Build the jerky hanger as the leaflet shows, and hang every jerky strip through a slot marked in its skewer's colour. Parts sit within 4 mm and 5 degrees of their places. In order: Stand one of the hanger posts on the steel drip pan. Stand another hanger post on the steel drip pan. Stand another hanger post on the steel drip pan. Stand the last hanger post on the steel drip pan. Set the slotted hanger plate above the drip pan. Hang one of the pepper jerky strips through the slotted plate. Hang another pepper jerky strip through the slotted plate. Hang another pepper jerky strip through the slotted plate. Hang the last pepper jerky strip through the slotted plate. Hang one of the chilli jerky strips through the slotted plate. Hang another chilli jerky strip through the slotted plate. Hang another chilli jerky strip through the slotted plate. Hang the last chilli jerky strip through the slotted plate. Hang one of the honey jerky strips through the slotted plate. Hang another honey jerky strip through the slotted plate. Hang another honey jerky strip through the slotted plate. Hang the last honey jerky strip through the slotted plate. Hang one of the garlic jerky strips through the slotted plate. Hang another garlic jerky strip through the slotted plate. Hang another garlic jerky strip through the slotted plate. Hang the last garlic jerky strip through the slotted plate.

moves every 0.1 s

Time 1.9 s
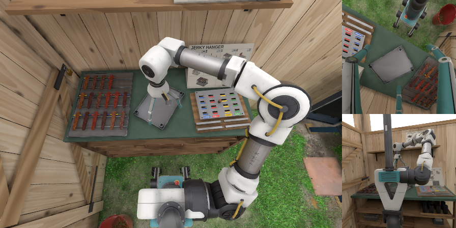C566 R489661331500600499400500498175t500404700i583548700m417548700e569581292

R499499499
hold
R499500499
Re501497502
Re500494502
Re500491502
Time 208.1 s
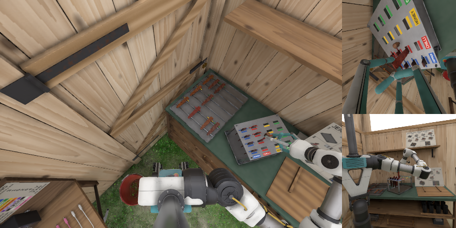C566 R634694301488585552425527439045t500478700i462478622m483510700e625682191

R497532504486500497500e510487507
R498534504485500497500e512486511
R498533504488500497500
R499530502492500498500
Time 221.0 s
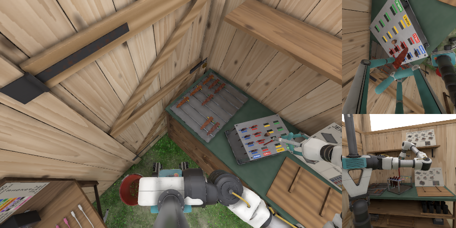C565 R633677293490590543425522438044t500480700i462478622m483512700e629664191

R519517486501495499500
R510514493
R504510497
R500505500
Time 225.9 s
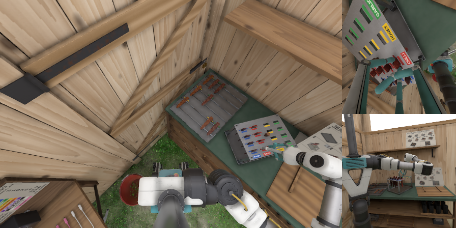C565 R638713290490592537424517437045t500479700i462478622m482512700e621673182

Rt500499499
Rt500499500m498501500
Rt500498500
Rt500497500
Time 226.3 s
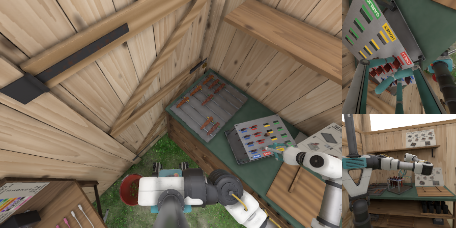C565 R637713290490592537424517437048t500477700i462478622m480514700e621673182

Rm498500500
Rt500498500
Rt500498500m498500499
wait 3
R499496501
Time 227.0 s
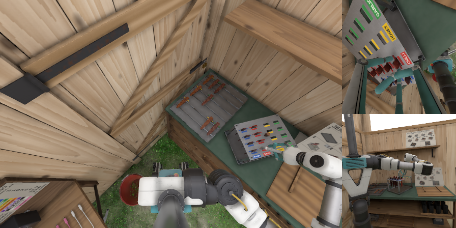C565 R638713290490592537424517437052t500473699i462478622m477514699e621673182

R498492501500501500500
R497485505500502500500
R495478510500504499500
R492474520501506499500e515492516
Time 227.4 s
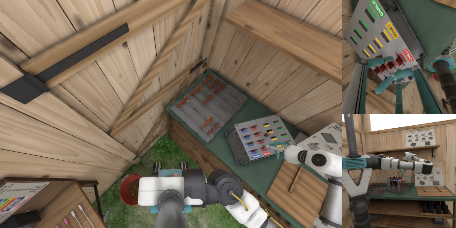C565 R637708292491592537422517439052t500473699i462478622m477514699e622671183

R488473531502508499500e520490523
R484478544502509499500e526490532
R481483554502510499500e530487539
R479490561503510499500e531487548
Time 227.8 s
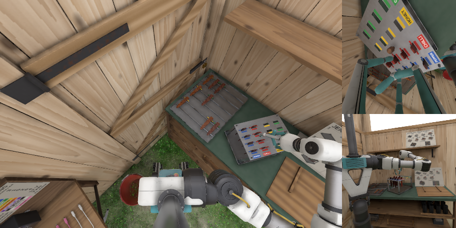C565 R632701307496592540417519448052t500473699i462478622m477514699e630667193

R477494564503511499500e530485552
R477497565503511499500e528484556
R476498565503511499500e526483558
R476501566503511498500e522484562
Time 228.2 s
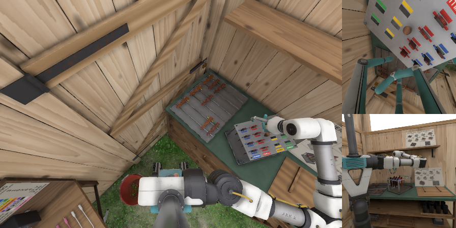C566 R625700328502591542411521460052t500473699i462478622m477514699e640661212

R476503565503511498500
R476506565504511498500
R476509564504510499500
R476513563504510499500
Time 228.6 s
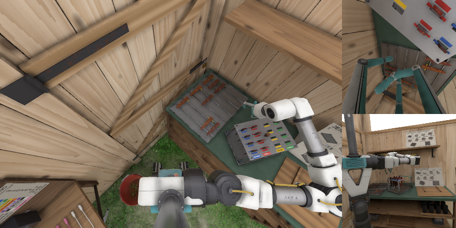C566 R618703350509589545407524472052t500473699i462478622m477514699e645656235

R476515562503510499500
R476517561503510499500
R476518561503510499500
R476519561504510499500
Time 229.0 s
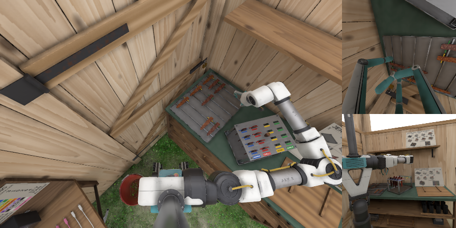C566 R611709371515588545405525483052t500473699i462478622m477514699e645653259

R476520561504510498500
R476520561504510498500e480497565
R476521560503510498500e476497564
R477520560503510499500e472497562
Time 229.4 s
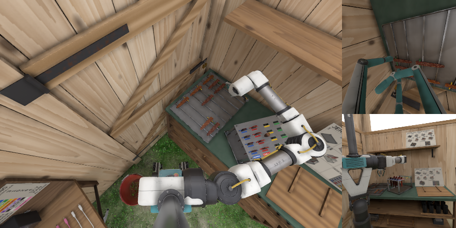C566 R604717392522586546404527496052t500473699i462478622m477514699e638652282

R477520560503510499500
R477520560503510499500
R476520560503510499500
R476520560504510498500
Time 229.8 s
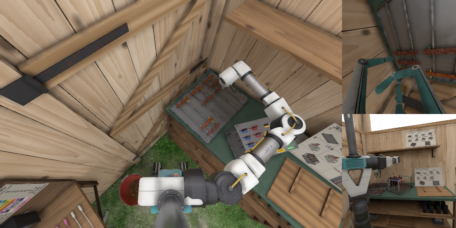C566 R597723412529585545404528508052t500473699i462478622m477514699e626652302

R476520561504510498500
R477521560504510498500
R478522560503510499500
R480525556503509499500
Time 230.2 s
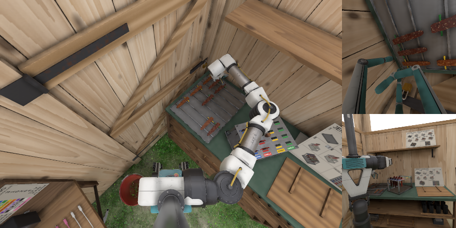C566 R591731432535583543406529520052t500473699i462478622m477514699e608656320

R483528552503509499500
R487532544504509498500
R492534535504508498500
R497533524503507498500
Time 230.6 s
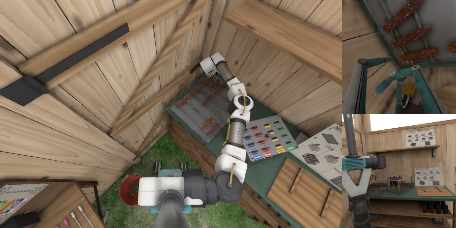C566 R587742447541581542410530530052t500473699i462478622m477514699e586663332

R501529515502505499500
R502520508
R501512503
R500505500501501500500
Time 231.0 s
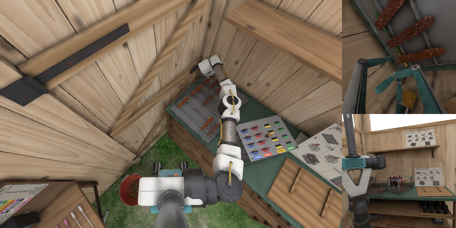C566 R588749451543581541411530534052t500473699i462478622m477514699e575668335

hold
R499500498
hold
hold
hold
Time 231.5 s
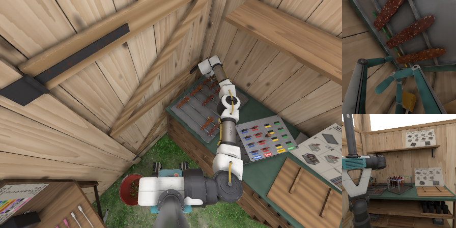C566 R588750451543581541411530535052t500473699i462478622m477514699e574668335

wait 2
R499497497
R499497495
R500497495
hold
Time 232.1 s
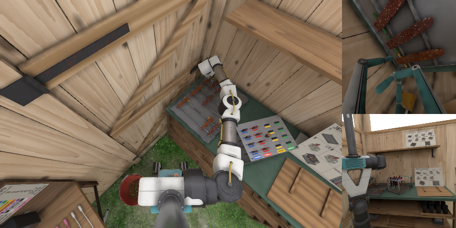C566 R588750450543581541411530535052t500473699i462478622m477514699e575668335

hold
hold
R498504500501499499500
R497511501
R497515501501498499500
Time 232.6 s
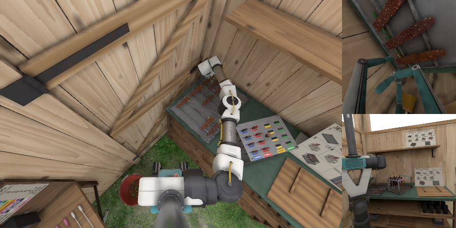C566 R588751451543580542411530534052t500473699i462478622m477514699e574669335

R497514500
R498509499
R498505498
hold
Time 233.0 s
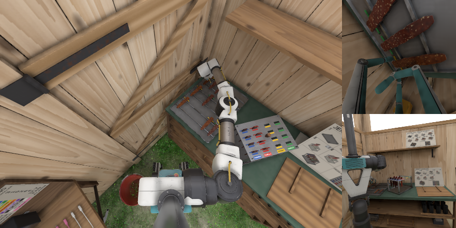C566 R588756451543580543411530533052t500473699i462478622m477514699e572672335

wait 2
Rt500501501m501499501
hold
Rt500502500
Rt500503500m503498500
Rt500503500
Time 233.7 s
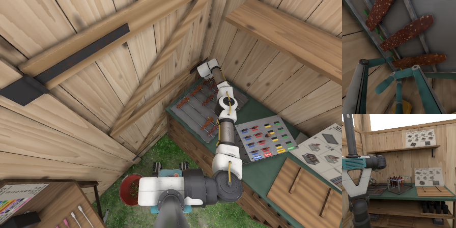C566 R588756451543580543411530533049t500476700i462478622m479513700e572672335

Rt500503500m503498500
Rt500503499m503498499
Rt500504499m503498499
Rm503497499
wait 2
R499495497
R498491496
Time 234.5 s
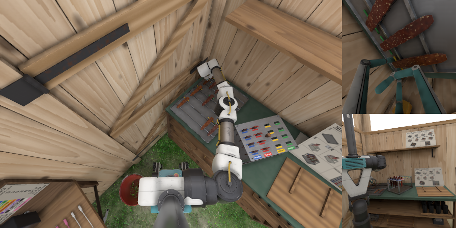C566 R588756451543580543411530533045t500479700i462478622m482511700e572672335

R496481494
R493471492
R489459488501499500500
R486449485501498499500
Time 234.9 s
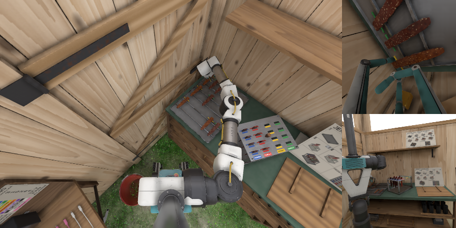C566 R586748449543579543411530533045t500479700i462478622m482511700e579667334

R484443479500496499500e534466489
R483439474500494499500e536466487
R486441466500492498500e542468482
R491445460501491497500e546473477
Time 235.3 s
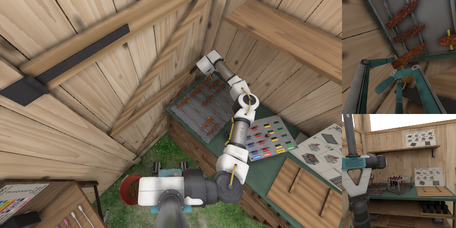C566 R581729442541578547409531528045t500479700i462478622m482511700e592656330

R500451453501490497500e551475470
R508456448501489497500
R517462443501488497500
R523467441501487497500
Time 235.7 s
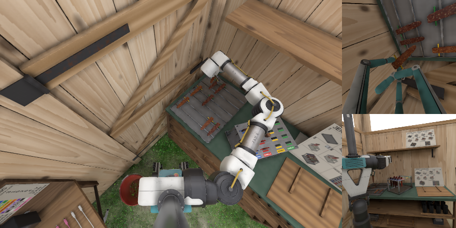C566 R582714427537576553407534517044t500480700i462478622m482511700e610648318

R527471440501487497500
R529472440501487497500
R530473440501488496500e549496434
R530473439501488496500
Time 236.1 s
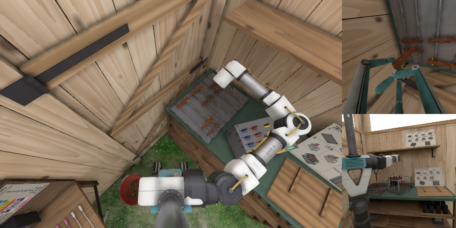C566 R591705408531573560407537503044t500480700i462478622m482511700e629646298

R530473440501488496500
R530473440501488497500
R530474440501487497500
R530473440501487497500
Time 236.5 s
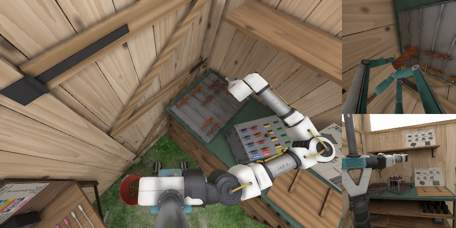C566 R602696389525571566409541491044t500480700i462478622m482511700e641648274

R530474440501487496500
R530473440502488496500
R530473440502488496500e504527412
R531474440501487497500t500502500m503498499e498530414
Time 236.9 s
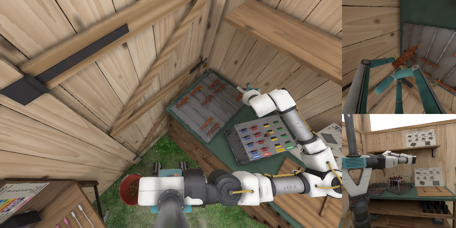C566 R612688369518569570413545478044t500480700i462478622m482511700e646654245

R532475441501487497500e491533419
R533477442501487497500m502497499
R535479442502487496500t500503499
R538483443502486496500t500504499e475532431
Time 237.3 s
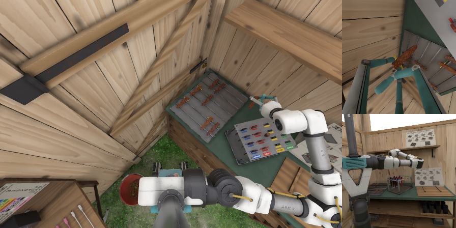C566 R622680351510567574419548466044t500480700i462478622m482512700e642665220

R541488445502486496500e473533439
R542495448502486497500e472534448
R540504454502487497500e474530459
R536510461502488497500e477526469
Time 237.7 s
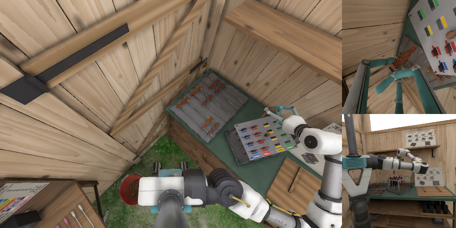C566 R636677333500565576427552456044t500480700i462478622m482512700e633675202

R527515472501491497500e482521478
R518517482501494498500
R509515491
R503511496
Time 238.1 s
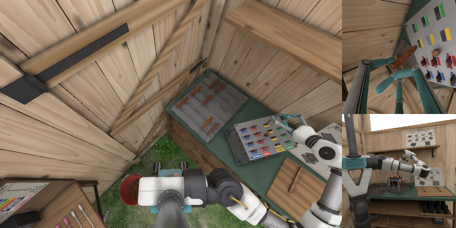C566 R644683326495564577433555450044t500480700i462478622m482512700e628681195

hold
R499502500499500499500
hold
hold
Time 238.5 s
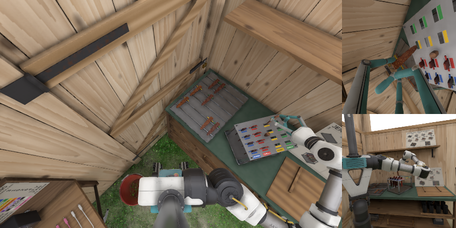C566 R644684325495564577433555450044t500480700i462478622m482512700e627681195

R498499500500500500500
hold
hold
hold
hold
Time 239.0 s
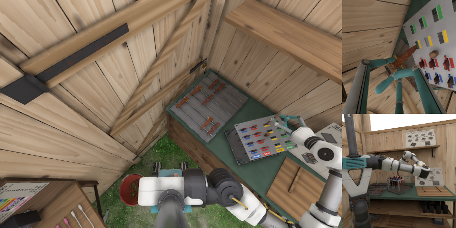C566 R644684325495564577433555450044t500480700i462478622m482512700e627682194

R499499501
R499499502
R499500503
hold
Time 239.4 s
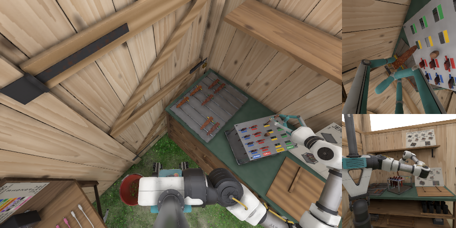C566 R644685326495564577433555450044t500480700i462478622m482512700e628681195

hold
hold
R498499500
R498500500
R499501499
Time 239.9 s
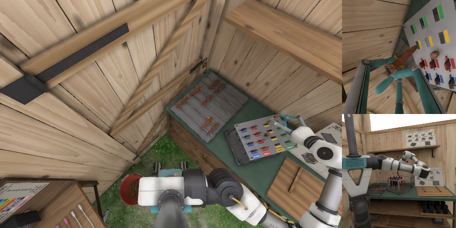C566 R644685326495564577433555450044t500480700i462478622m482512700e628681195

R500502499
R500502499
R499503500
R498504502
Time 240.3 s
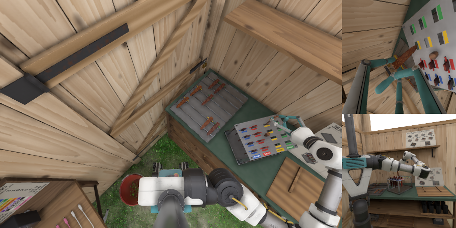C566 R644686326495564577433555450044t500480700i462478622m482512700e627682194

R498506504
R498507504
R498508502
hold
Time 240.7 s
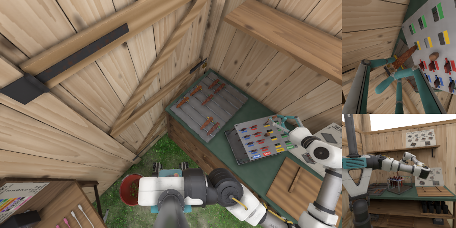C566 R644689327495564577433555450044t500480700i462478622m482512700e627682194

hold
hold
hold
R502508502497500500500e503501505
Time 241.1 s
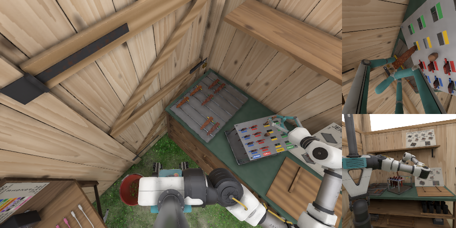C566 R644689327495564577433555450044t500480700i462478622m482512700e627682194

R505515503493500501500e507496508
R507519505488501502500e514486515
R508518506484501502500e520476522
R507515507480502503500e524471528
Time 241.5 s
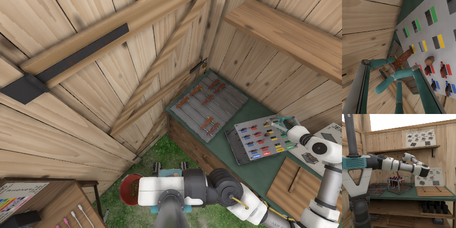C566 R646696327494572569432548445044t500480700i462478622m482512700e630679198

R507515507478502503500
R506516507477502503500
R505519506477502503500
R504521505481502502500
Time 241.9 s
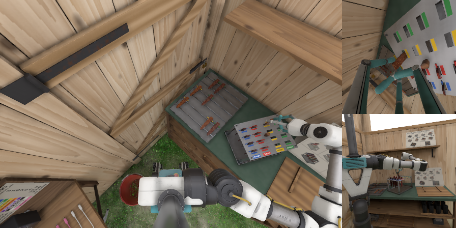C566 R649703328492587549429530436044t500480700i462478622m482512700e638668209

R503523503485502502500
R502523501491501501500
R501521498
R500514498e500502501
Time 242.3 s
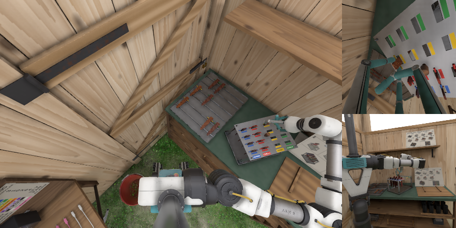C566 R650711328491593537428519433044t500480700i462478622m482512700e641664215

Re499505498
hold
hold
hold
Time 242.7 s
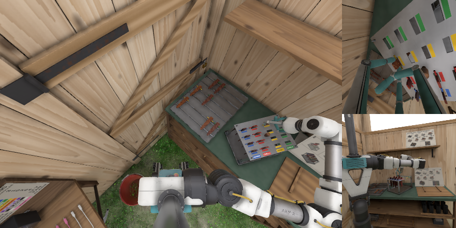C566 R650713328491593537428520434044t500480700i462478622m482512700e641665215

hold
hold
R499499499
hold
hold
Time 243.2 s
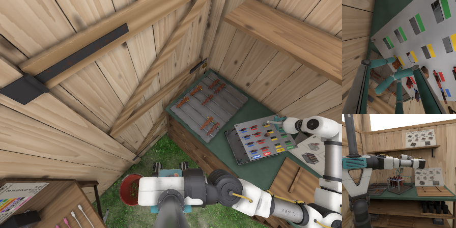C566 R650713328491593537428520434044t500480700i462478622m482512700e641665215

R499498499t500499500m498501500
hold
hold
Rt500499500m498501500
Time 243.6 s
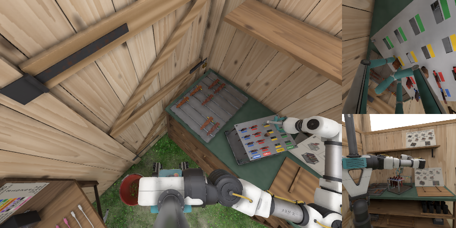C566 R650713327491593537428520434046t500479700i462478622m480513700e640665215

Rt500498500
hold
Rm499500500
Rt500499499
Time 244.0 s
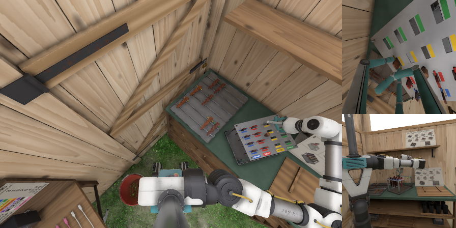C566 R650713327491593537428520434049t500477700i462478622m478514700e640665215

hold
Rt500498500
Rt500497500
Rm499500499
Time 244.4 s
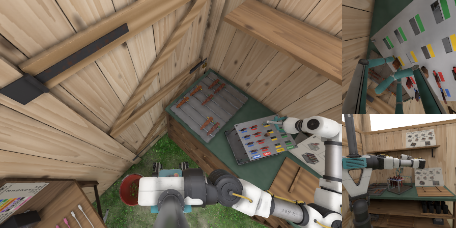C566 R650713327491593537428520434051t500475699i462478622m478514700e641665215

hold
hold
R498496499501500499500
R498492499501501498500
R495485501503503497500
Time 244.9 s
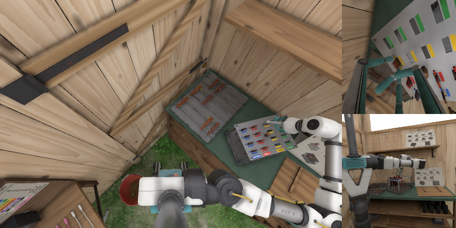C566 R650712327492592537428521434052t500474699i462478622m477514699e640665214

R491479505505504495500
R482474513506507494500
R474473521506509494500
R465478532505512496500
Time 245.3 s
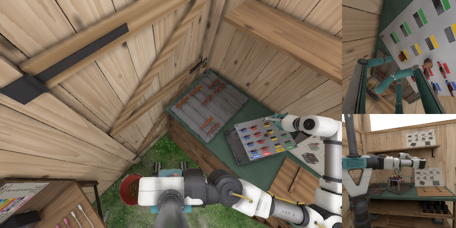C566 R647706330499591542426528439052t500474699i462478622m477514699e640664215

R459485540503514498500e511489536
R454495545501515500500e512489549
R451501548501515501500
R450507548500514502500
